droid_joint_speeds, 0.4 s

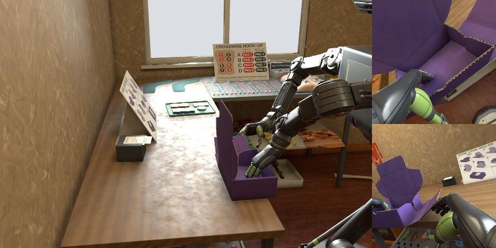R joints 25 75 -79 105 69 33 46, 399 -242 803, 30 83 -48, 94 -16 31, 47, tips 15 15 125, 21 77 125, 4 78 125, -13 78 121, -28 80 109. L joints 95 19 -126 110 52 -60 105, 420 49 789, -20 2 -98, -98 4 20, 96, tips 15 13 123, 21 -105 124, 4 -106 125, -13 -107 121, -28 -104 102. Torso joints 393. Base. Camera 802 1171 1447, -8 -93 -36, -100 9 -2

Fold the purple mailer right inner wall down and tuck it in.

[0.62, -0.20, -0.28, -0.40, -1.25, 0.35, 0.51, 0.52, 0.001, 0.001, -0.001, -0.001, 0.001, -0.001, 0.000, 0.000, -0.001, 0.000, 0.000, 0.000, 0.000, 0.000, 0.000, 0.01, 0.00, 0.00, 0.01, 0.01, 0.00, 0.00, 0.00, 0.000, 0.000, 0.000, 0.000, 0.000, 0.000, 0.000, 0.000, 0.000, 0.000, 0.000, 0.000, 0.000, 0.000, 0.000, -0.003, 0.000, 0.000, 0.000]
